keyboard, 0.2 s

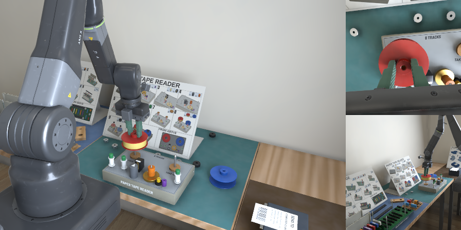R -119 498 884, 5 99 11, 91 0 -42, 27. Base. Camera 1389, 2 43 90, 100 -4 0

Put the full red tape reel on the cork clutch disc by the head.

> f5 w1 x27
